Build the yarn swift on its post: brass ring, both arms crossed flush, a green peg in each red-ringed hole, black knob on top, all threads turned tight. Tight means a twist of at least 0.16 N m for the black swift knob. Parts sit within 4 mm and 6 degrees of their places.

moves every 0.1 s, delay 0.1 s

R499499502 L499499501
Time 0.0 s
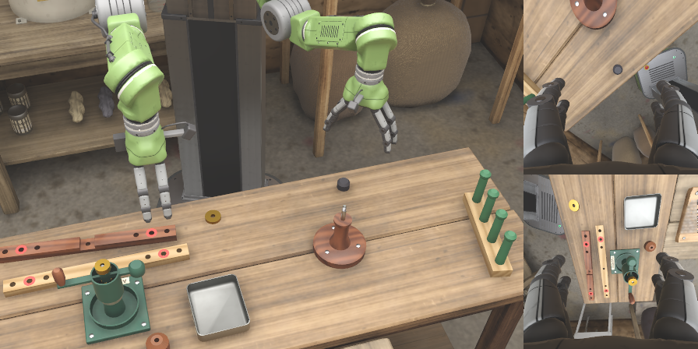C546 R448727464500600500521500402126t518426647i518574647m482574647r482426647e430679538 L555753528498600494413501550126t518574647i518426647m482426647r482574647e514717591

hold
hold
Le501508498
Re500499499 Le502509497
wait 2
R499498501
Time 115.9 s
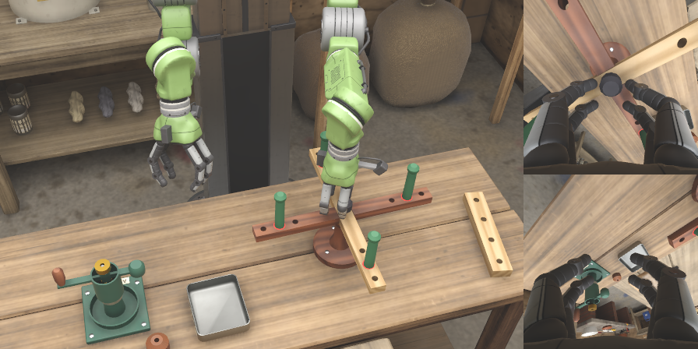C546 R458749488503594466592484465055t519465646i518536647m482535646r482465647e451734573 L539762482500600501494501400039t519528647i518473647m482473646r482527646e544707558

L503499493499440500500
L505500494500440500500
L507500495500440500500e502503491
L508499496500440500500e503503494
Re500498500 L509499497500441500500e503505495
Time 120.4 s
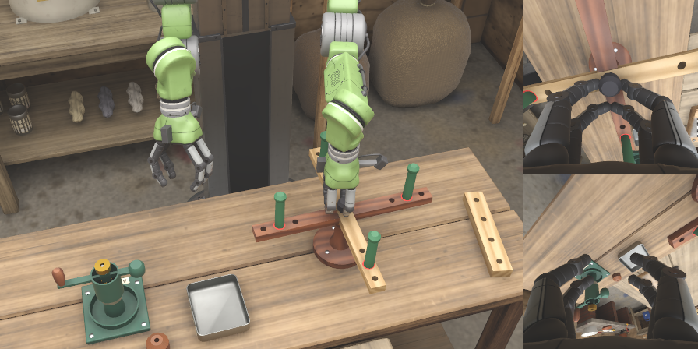C546 R458749488503594466592484465055t519465646i518536647m482535646r482465647e451733573 L539762482500600500479500402024t519519647i518478647m482493642r482507642e544708559

L504499510500560500500t499488496i500518494m500503499r500497499
L506499508500560500500
L507499507500560500500t499489496i500517494m500502499r500498499
L508499505500560500500i500516494r500499499
L509500503500560500500t500490496i500515495m500501500
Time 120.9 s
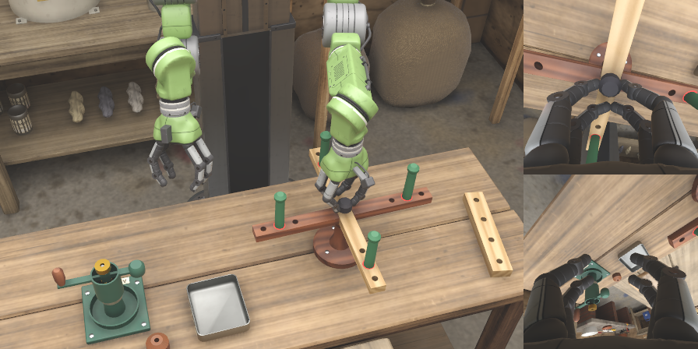C546 R458749488503594466592484465055t519465646i518536647m482535646r482465647e451733573 L542762486500600500403500476024t518519647i518478647m482493642r482507642e545704563

L509499501500556500500m500500499r500499500
L506499501500535500500
L502499500499512500500t500489496i500516494m500502499
L501499501t500488496i500517494m500503499r500497499
Lt500487495i500518494m500504499r500496498e500487499
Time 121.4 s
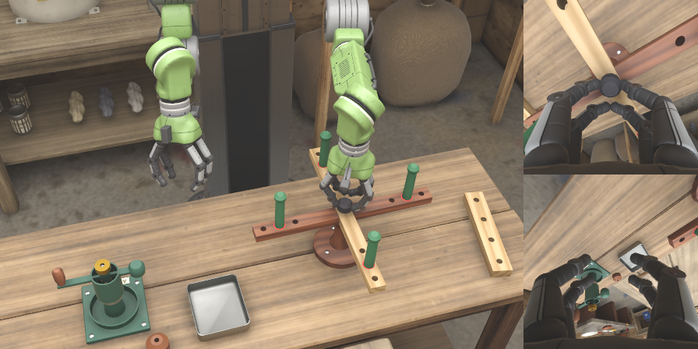C546 R458749488503594466592484465055t519465646i518536647m482535646r482465647e451733573 L544762486500600500404500529024t518519647i518479647m482493642r482507643e546702563

L500499501500500500500
Li500517494r500497498
Lt500491497i500513496m500502499r500498499
Lt500497499i500505499m500501500r500499500
Lt500501500i500499500m500499500r500501500
Lt500501500i500499500m500498500r500501500
Lt500502500i500498500m500498500r500502500
Lt500502500i500498500m500497500r500503500
Lt500505499i500495499m500491501r500509501
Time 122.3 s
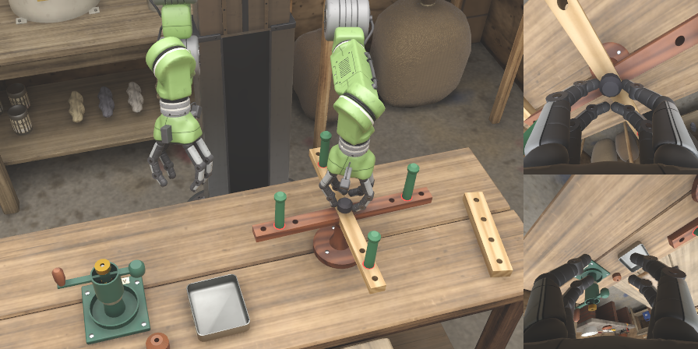C546 R458749488503594466592484465055t519465646i518536647m482535646r482465647e451733573 L544762486500600500404500529030t518522647i518476647m482491642r482509643e546701563

Lt500506500i500494500m500485503r500515503
Lt500504500i500496500m500485503r500515503
Lt500502500i500499500m500489503
Lm500494502r500506502
Lm500496501
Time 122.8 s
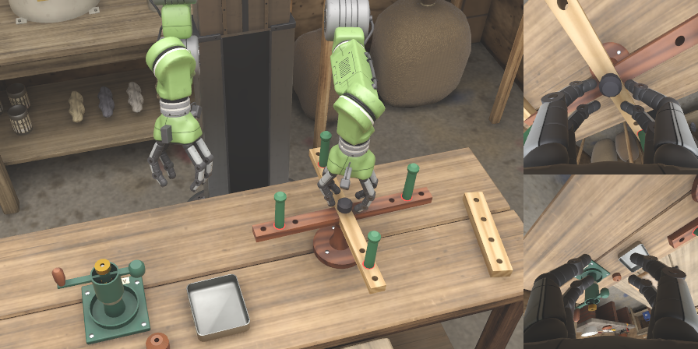C546 R458749488503594466592484465055t519465646i518536647m482535646r482465647e451733573 L544762486500600500404500529039t518527647i518472647m482475646r482525646e546701563

L500500501500496500500r500502501
L497500501500475500500r500501500
L493499501500453500500
L491499500500442500500
L491499498500441500500
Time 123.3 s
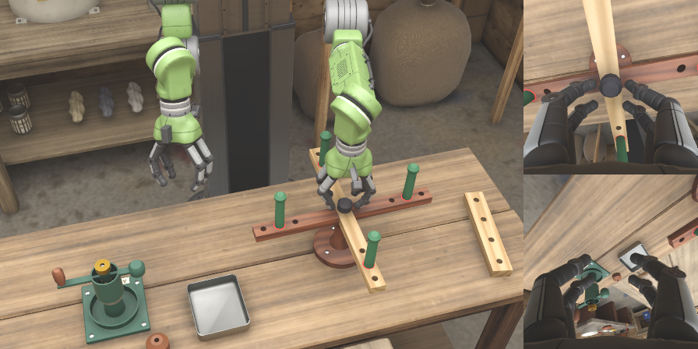C546 R458749488503594466592484465055t519465646i518536647m482535646r482465647e451733573 L542762486500600500404500472039t518527647i518472647m482473647r482527647e545704563

L492499496500440500500
L494499495500440500500
L496500494500440500500
L497500493500440500500
L499499492500440500500
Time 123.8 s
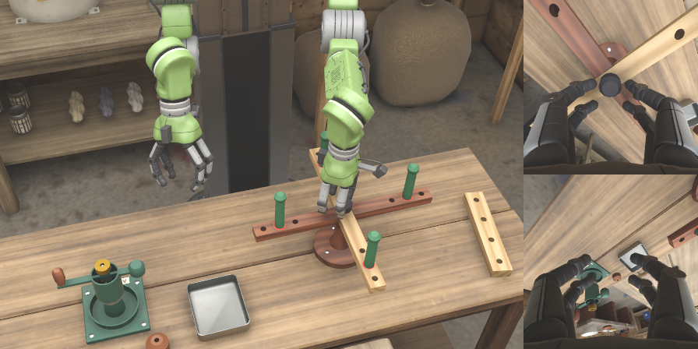C546 R458749488503594466592484465055t519465646i518536647m482535646r482465647e451733573 L539762482500600500483500401039t518527647i518472647m482473647r482527647e544708559

L501499492500440500500
L503499493500440500500
L505499494500441500500
L507499495500440500500
L508499496500440500500
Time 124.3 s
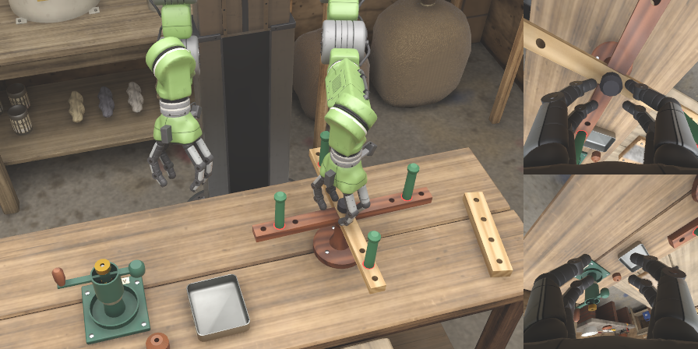C546 R458749488503594466592484465055t519465646i518536647m482535646r482465647e451733573 L541762478500600500581500442039t518527647i518472647m482473647r482527647e544712554

L508499498500441500500
L509500500500441500500
L510499502500440499500
L509499504500440499500
L507499505500440500500
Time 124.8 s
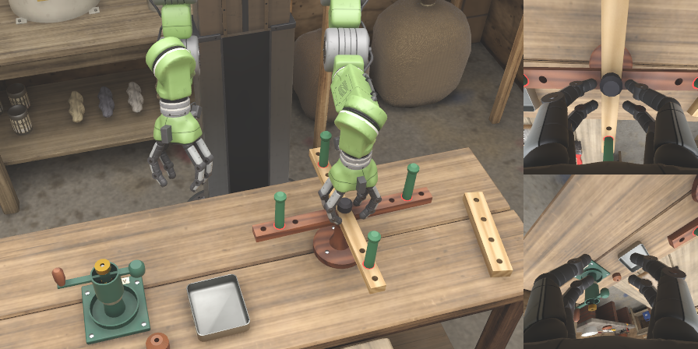C546 R458749488503594466592484465055t519465646i518536647m482535646r482465647e451733573 L545762478500600500588500547039t518527647i518472647m482473647r482527647e546715553

L506500507500440500500
L505500509500440500500
L504500510500440500500
L502499510500441500500
L500499509500444500500
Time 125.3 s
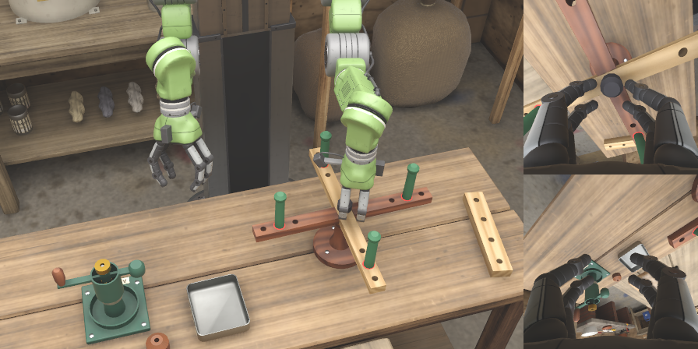C546 R458749488503594466592484465055t519465646i518536647m482535646r482465647e451733573 L547762482500600500496500600039t518527647i518472647m482473647r482527647e547720556

L499499506500465500500
L500500503500487500500
hold
hold
L500499501t500497500i500503500m500503500r500497500
Lt500491500i500508500m500508500r500491500
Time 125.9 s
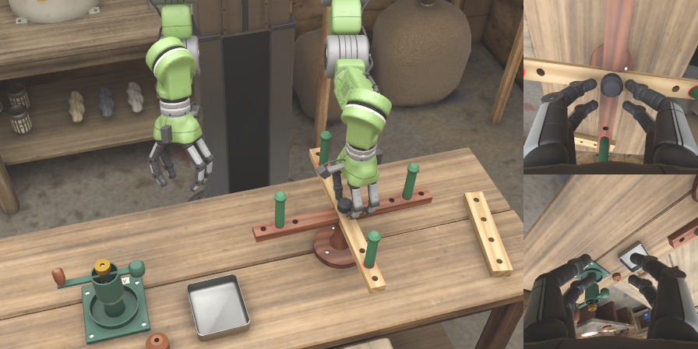C546 R458749488503594466592484465055t519465646i518536647m482535646r482465647e451733573 L547762483500600500465500594039t518527647i518472647m482473647r482527647e547722557

Lt500498500i500502500m500502500r500497500
Lt500493498i500510497m500510497r500490497
Lt500488496i500517494m500517494r500484494
Lt500483494i500524491m500524491r500477491
L500499500500504500500m500518493
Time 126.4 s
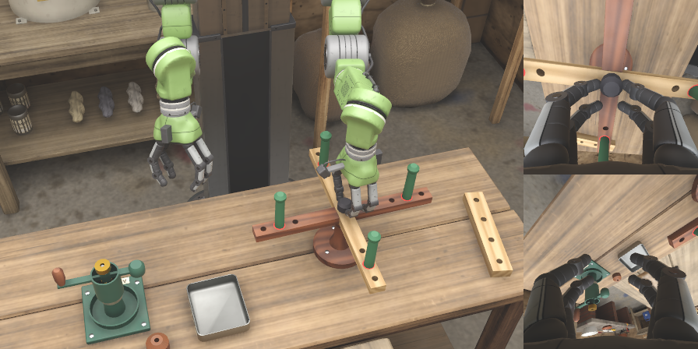C546 R458749488503594466592484465055t519465646i518536647m482535646r482465647e451733573 L547762483500600500466500594025t518521646i518480645m482487643r482513643e547722557

L501499497500525500500t500483494i500522492m500510496r500489496
L501499494500547500500m500507498
L499499493499558500500
L498499492499560500500
L496499493500560500500
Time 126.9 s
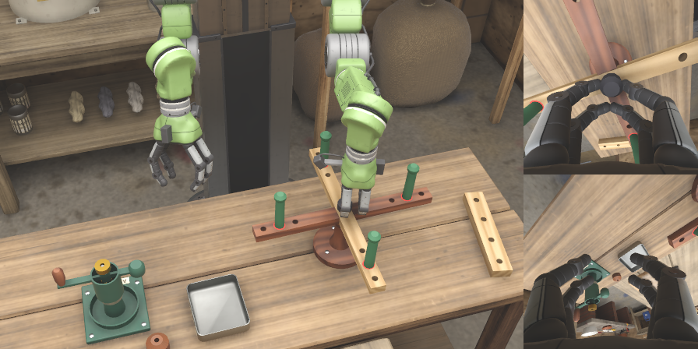C546 R458749488503594466592484465055t519465646i518536647m482535646r482465647e451733573 L547762480500600500534500594024t519520646i518480646m482494642r482506641e547719555

L494499494500560500500
L493499496500560500500
L492499497499559500500
L492499499499559500500
L492499501500560500500
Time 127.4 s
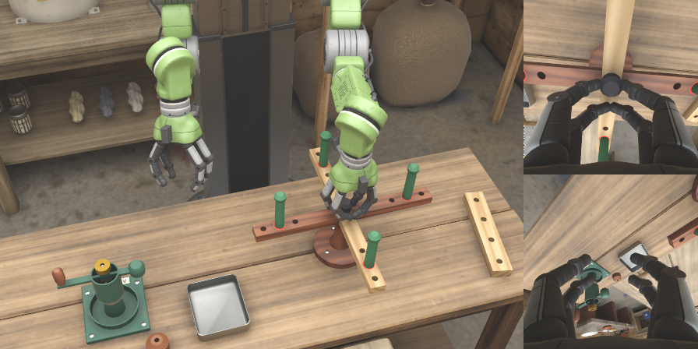C546 R458749488503594466592484465055t519465646i518536647m482535646r482465647e451733573 L544762477500600500599500512024t519520646i518480646m482494642r482506641e545715553

L492499503500560500500
L492499504500560500500
L493499506500560500500
L495499508500560500500
L497499509500560500500
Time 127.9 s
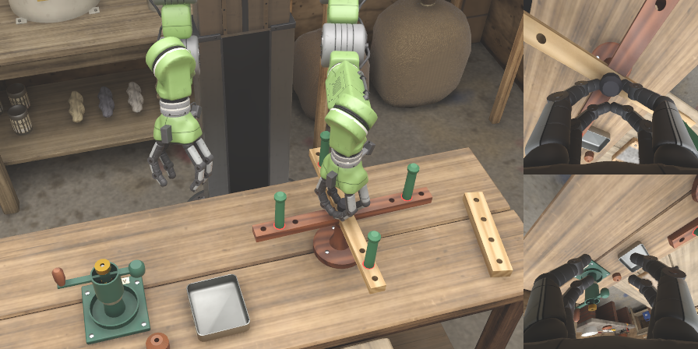C546 R458749488503594466592484465055t519465646i518536647m482535646r482465647e451733573 L540762479500600500554500416024t519520646i518479646m482494642r482506641e544712556

Re500501499 L498500509500560500500i500524490e500491509
L500500509500560501500
L502499510500559501500
L504499509500559500500
L506500508500560500500
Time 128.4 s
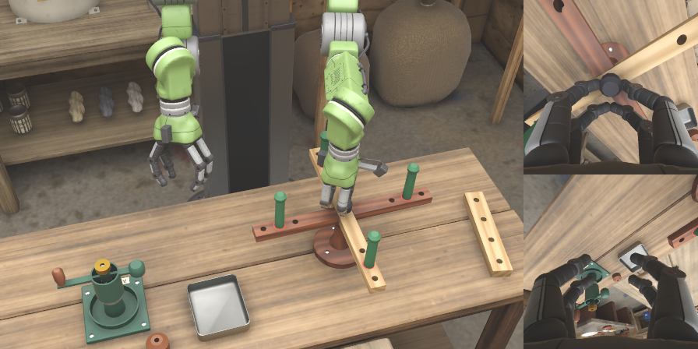C546 R458749488503594466592484465055t519465646i518536647m482535646r482465647e451734573 L539762484500600500448500414024t519520646i518479646m482494642r482506641e544708561

L507500506500561500500
L508500505500560500500
L509499503500560500500
L509500501500556500500
L506500500500535500500
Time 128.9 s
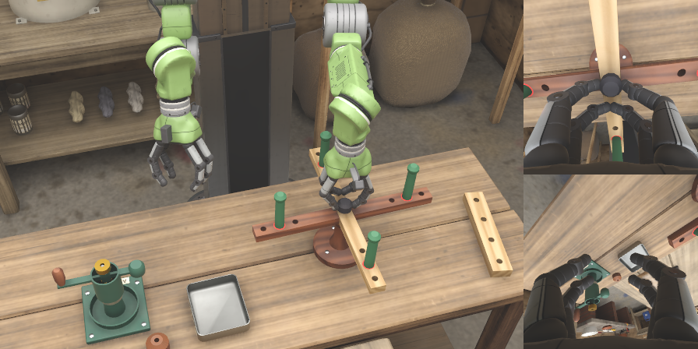C546 R458749488503594466592484465055t519465646i518536647m482535646r482465647e451734573 L544762486500600500400500508024t519520646i518480646m482494642r482506641e546704563

L502499501500513500500
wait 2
Lt500488496i500518494m500506498r500494498
Lt500496498i500506498m500502499r500498499
Lt500501500i500499500m500499500r500501500
Lt500501500i500499500
Lt500502500i500498500m500498500r500502500
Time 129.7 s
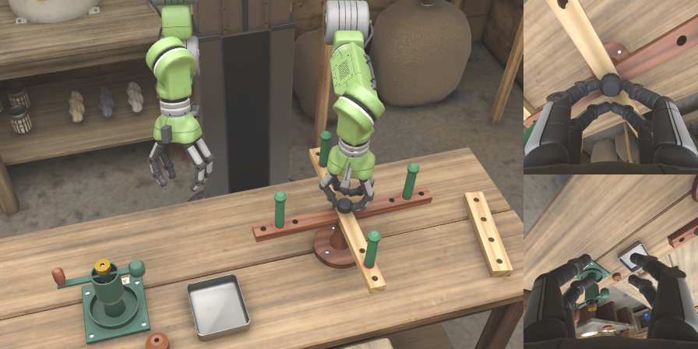C546 R458749488503594466592484465055t519465646i518536647m482535646r482465647e451734573 L544762486500600500404500529029t519522647i518477646m482492642r482507642e546704563

Lt500502500i500498500m500498500r500502500
Lt500506500i500495500m500491501r500508501
Li500494500m500486503r500515503
Lt500503500i500496500m500485504r500515504
Li500499500m500488503r500512503
L500500501500496500500r500507502
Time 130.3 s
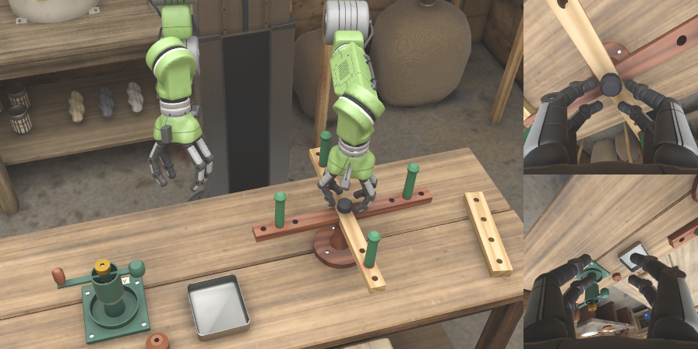C546 R458749488503594466592484465055t519465646i518536647m482535646r482465647e451734573 L544762486500600500404500529039t519527647i518472646m482477646r482523646e546704563

L497500501500476500500m500496501r500504501
L493499501499453500500
L491499500499442500500r500502500
L491499498500440500500
L492499496500441500500
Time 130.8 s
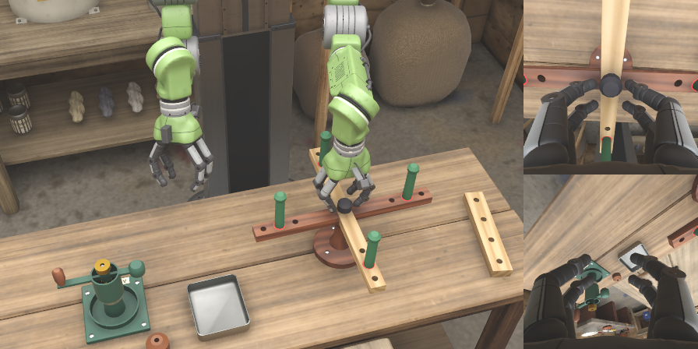C546 R458749488503594466592484465055t519465646i518536647m482535646r482465647e451734573 L541762486500600500413500451039t519527647i518472646m482473647r482527646e545707562

L494500495500441500500
L496500494500440500500
L497499493500440500500
L499499492500440500500
L501499492500440500500
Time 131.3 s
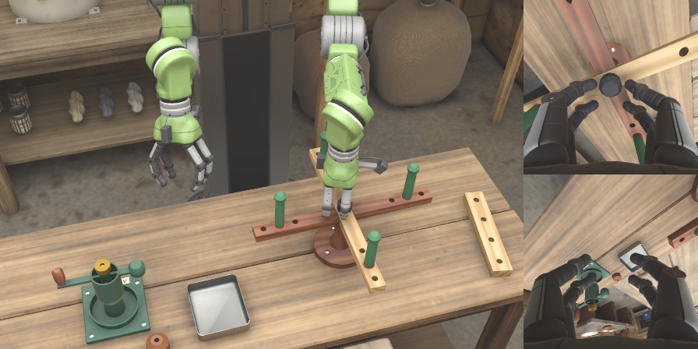C546 R458749488503594466592484465055t519465646i518536647m482535646r482465647e451734573 L539762481500600501505501400039t519527647i518472646m482473647r482527646e544711557

L503499493499440500500
L505499493499440500500
L507499495500440500500
L508499496500440500500
L508500498500440500500
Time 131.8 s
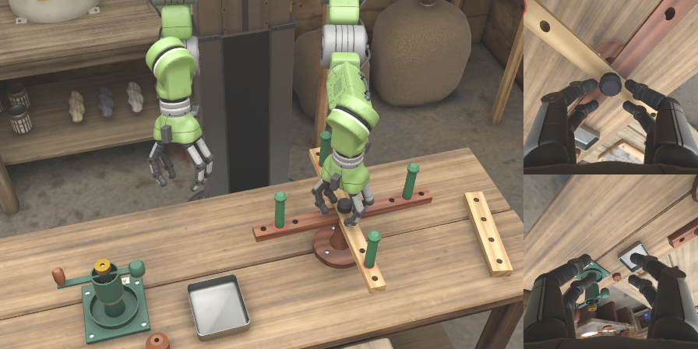C546 R458749488503594466592484465055t519465646i518536647m482535646r482465647e451734573 L542762478500600500592500461039t519527647i518472646m482473647r482528646e545714553

L509500500500440500500
L509499502500440500500
L509499504500440500500
L508499506500441500500
L507500507500440500500
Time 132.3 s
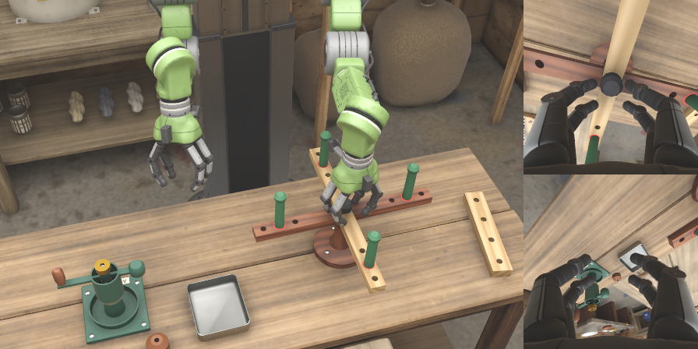C546 R458749488503594466592484465055t519465646i518536647m482535646r482465647e451734573 L546762478500600500576500565039t519527647i518472646m482473647r482528646e546718554

L505500509500440500500
L503499510500441500500
L501499510500441500500
L500500509500444500500
L500500506500464500500
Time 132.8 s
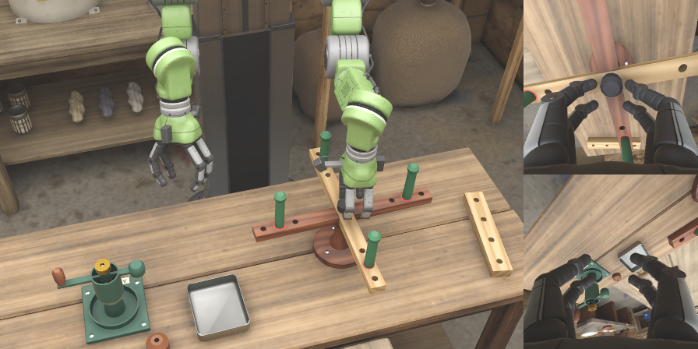C546 R458749488503594466592484465055t519465646i518536647m482535646r482465647e451734573 L547762483500600500477500597039t519527647i518472646m482473647r482528646e547722557

L500499503
hold
hold
Lt500497500i500502500m500503500r500498500
L500499501500500500500t500492500i500508500m500508500r500492500
Lt500497500i500502500m500502500r500498500
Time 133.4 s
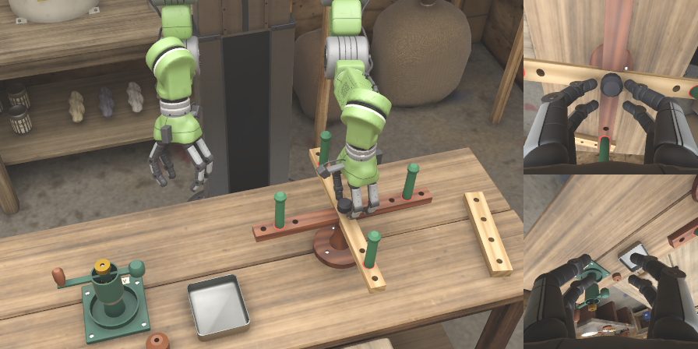C546 R458749488503594466592484465055t519465646i518536647m482535646r482465647e451734573 L547762483500600500466500594034t519524647i518474646m482476647r482526646e547723557

Lt500495498i500508498m500508498r500492498
Lt500490496i500514495m500514495r500486495
Lt500489496i500515495m500516494r500485495
L500499500500504500500t500493498i500510497m500507498r500493498
L501499497500525500500t500491498i500511497m500503500r500497500
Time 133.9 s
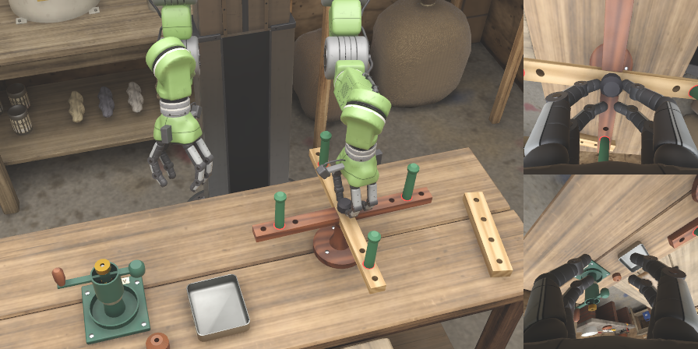C546 R458749488503594466592484465055t519465646i518536647m482535646r482465647e451734573 L547762483500600500468500595026t519522646i518479645m482491642r482510642e547723557

L501499494500547500500i500512497
L499499492500558500500t500489497i500513496m500502499r500497499
L498499492500560500500t500488496i500516495m500505498r500495498
L496500493500560500500t500486495i500518494m500506497r500494497
L494500494499560500500t500485494i500520492m500507497r500493497
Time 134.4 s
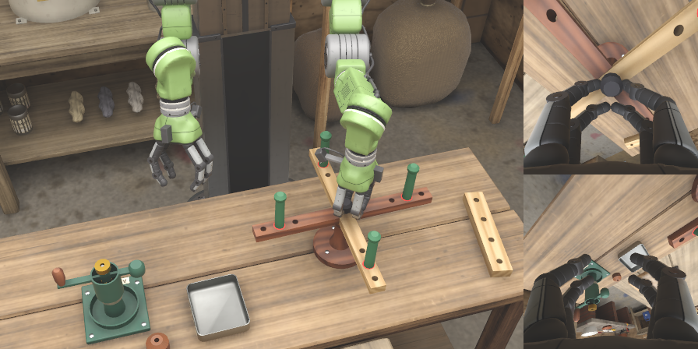C546 R458749488503594466592484465055t519465646i518536647m482535646r482465647e451734573 L547762479500600500563499578026t519521646i518480646m482494641r482507641e546718554

L493499496499560500500t499484494i500521492m500507497
L492499497500560500500
L491500499500559500500
L491499501500559500500
L492499503500560500500
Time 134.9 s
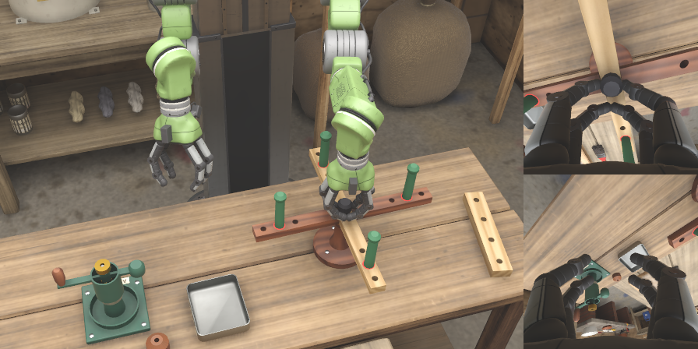C546 R458749488503594466592484465055t519465646i518536647m482535646r482465647e451734573 L542762478500600500598500478025t518521646i518480646m482495641r482507641e545715553

L492500504500560500500
L493499506500560500500
L495499508500560501500
L496500509500560501500
L498499509500560500500
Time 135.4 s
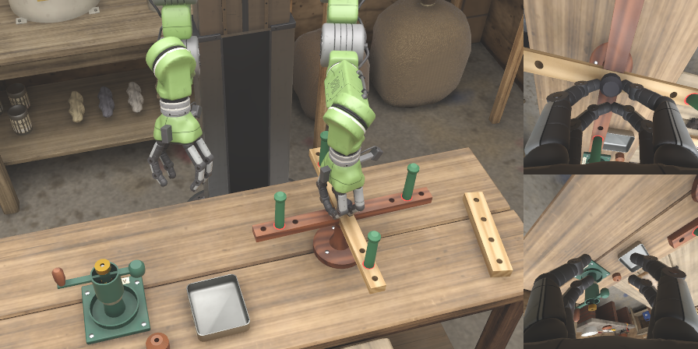C546 R458749488503594466592484465055t519465646i518536647m482535646r482465647e451734573 L539763481500600500523500403025t518520646i518479646m482495641r482507641e544713557

L500499510500560500500
L502500510500560500500
L504500509500560500500
L506500508500560500500
L507499506500560501500
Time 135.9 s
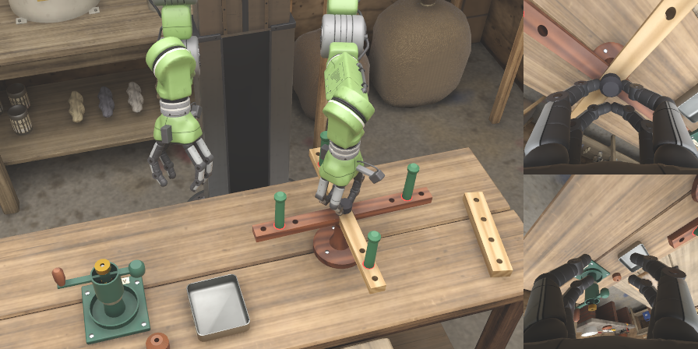C546 R458749488503594466592484465055t519465646i518536647m482535646r482465647e451734573 L540763485500600500423500436025t518520646i518479646m482495641r482507641e544710561

L508500505500560501500
L509500503500561500500
L508500501500556500500
L505499500500535500500
Re500501499 L502499501500513500500e501486500
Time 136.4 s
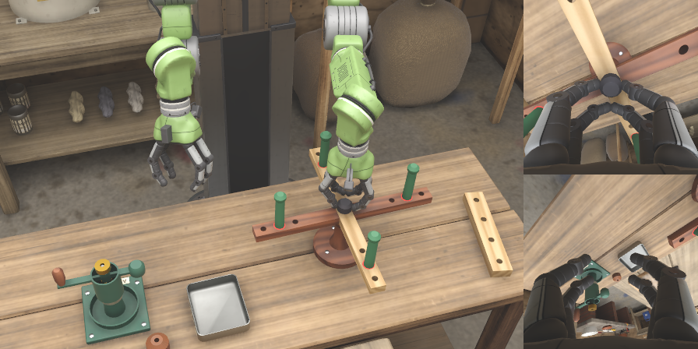C546 R458749488503594466592484465055t519465646i518536647m482535646r482465647e451734573 L544763486500600500404500527025t518520646i518479646m482495641r482507641e546706563

Lt501488495i499518493m500502499r500497499
Li499518493
Lt501487495i499519492m500504498r500496498
Lt500490497i499515495m500503499r500497499
Lt500497499i500505499m500501500r500499500
Lt499500500i500499500m500499500r500501500
Lt500501500i500499500m500499500r500501500
L500500501t500502500i500498500m500498500r500502500
Lt500502500i500498500m500497500r500503500
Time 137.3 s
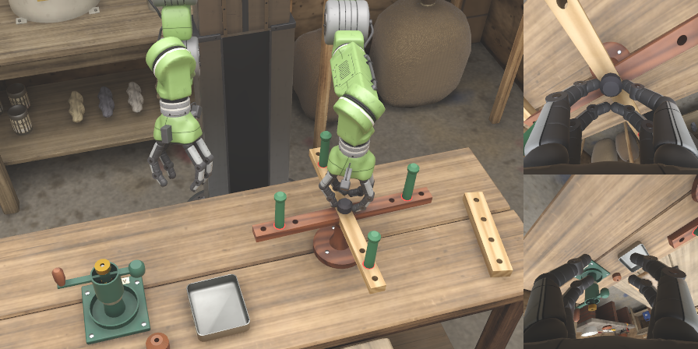C546 R458749488503594466592484465055t519465646i518536647m482535646r482465647e451734573 L544763486500600500404500529030t518523646i518477646m482492642r482509642e546703563

Lt500506500i500495500m500491501r500509501
Lt500505500i500495500m500486503r500514503
Lt500503500i500497500m500485504r500514504
Lm500488503r500511503
L499499501500496500500m500493502r500506502
L496499501500477500500m500496501r500504501
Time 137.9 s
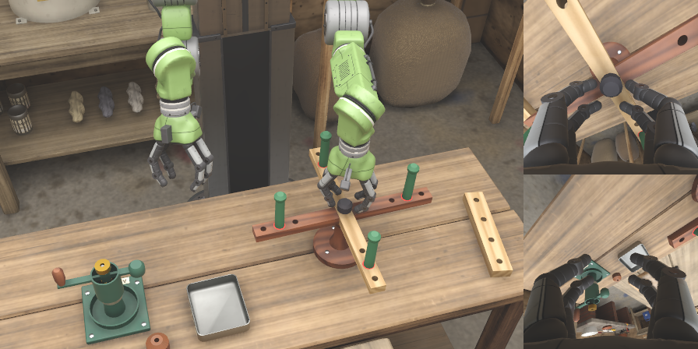C546 R458749488503594466592484465055t519465646i518536647m482535646r482465647e451734573 L544763486500600500404500529039t518528646i518472646m482476646r482524645e546704563

L493499501500456500500
L492500500500446500500
L493500499500444500500
L493499498500443500500
L493499496500443500500
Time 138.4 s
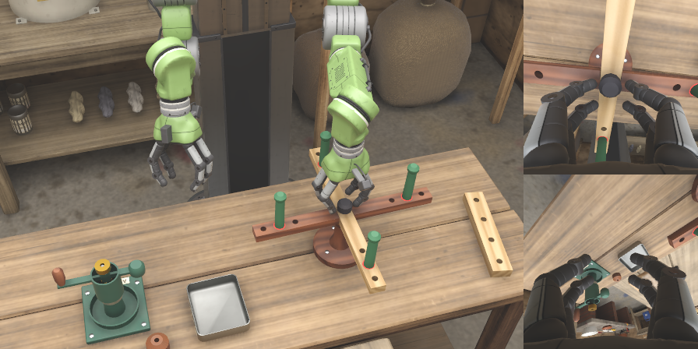C546 R458749488503594466592484465055t519465646i518536647m482535646r482465647e451734573 L541763485500600500415500447039t518528646i518472646m482473646r482527646e544708562

L495500494500444499500
L497499493500444499500
L499499493500443500500
L500499493499444500500
L502499493499444500500
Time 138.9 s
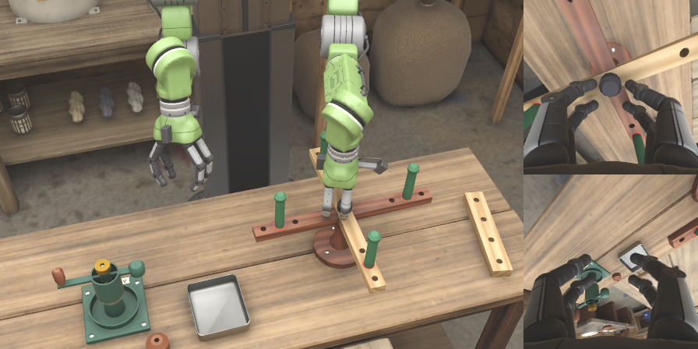C546 R458749488503594466592484465055t519465646i518536647m482535646r482465647e451734573 L539763481500600500504500400039t518528646i518472646m482473646r482527646e544711557

L503500494500444500500
L505500494500444500500
L507499495500444500500
L508499497500444500500
L508499498500443500500
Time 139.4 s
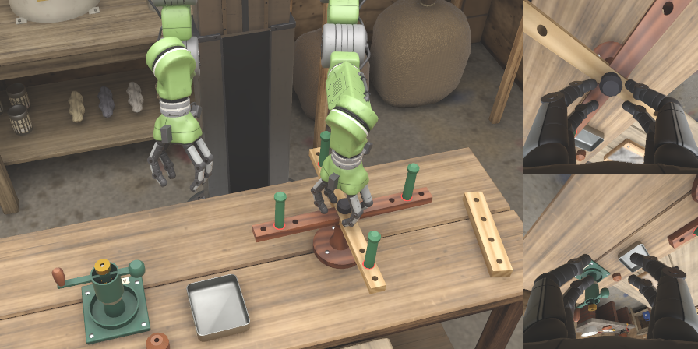C546 R458749488503594466592484465055t519465646i518536647m482535646r482465647e451734573 L541763478500600500589500454039t518528646i518472646m482473646r482527646e545714553

L508499500500443500500
L509499502499444500500
L509500504500444500500
L508499505500444500500
L506499507500443500500
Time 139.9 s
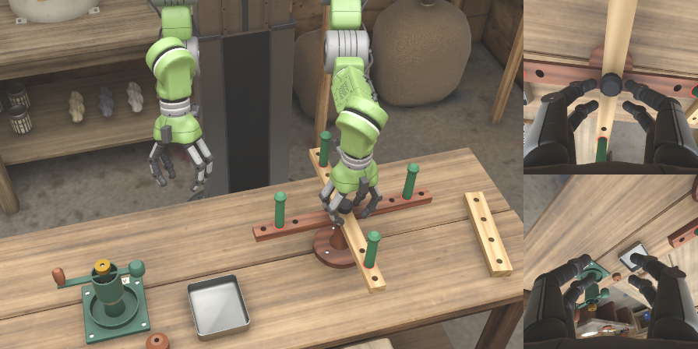C546 R458749488503594466592484465055t519465646i518536647m482535646r482465647e451734573 L546763478500600500584500554039t518528646i518472646m482473646r482527646e546717554

L505500508500447500500
L503500505500467500500
hold
L500499501
hold
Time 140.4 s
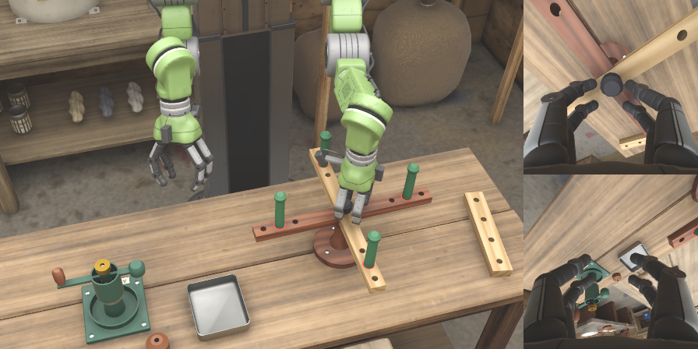C546 R458749488503594466592484465055t519465646i518536647m482535646r482465647e451734573 L547763480500600500538500593039t518528646i518472646m482473646r482527646e547719555

Lt500498500i500502500m500502500r500498500
Lt500492500i500508500m500508500r500492500
Lt500488500i500511500m500511500r500489500
Lt500488500i500511500m500511500r500489500
Lt500502499i500505500m500511500r500489500
Lt500490496i500514495m500511496r500490496
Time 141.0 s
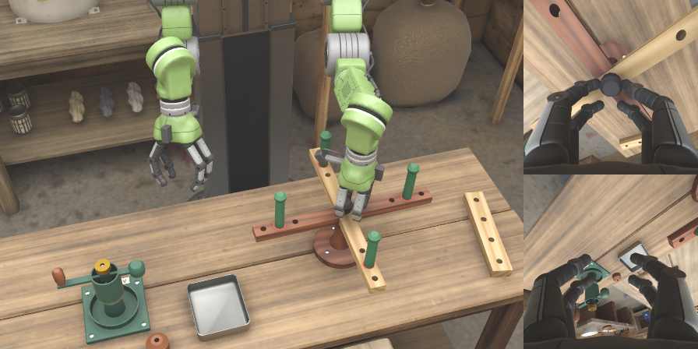C546 R458749488503594466592484465055t519465646i518536647m482535646r482465647e451734573 L547762480500600500538500592028t518522648i518478648m482485646r482515646e547719555

Lt500480490i500529486m500522488r500478488
Lt500470487i500538479m500529481r500471481
L500499501500503500500m500522485r500477485
L498499499500522500500t500473488i500534483m500519489r500481489
L496499495500542500500t500477490i500531485m500515492r500485492
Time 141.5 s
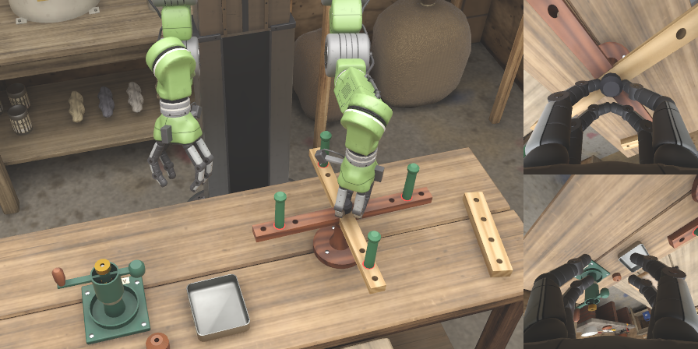C546 R458749488503594466592484465055t519465646i518536647m482535646r482465647e451734573 L547763480500600500550500587024t518520646i518480646m482495641r482505641e547719555

L495499495500551500500t500484494i500523491m500507497r500493497
L494499496499553500500t500483494
L493499497499553500500t500481493i500527489m500511495r500489495
L492499499500554500500t500478491i500530486m500514492r500485492
L492499501500554500500t500475489i500534483m500518490r500482490
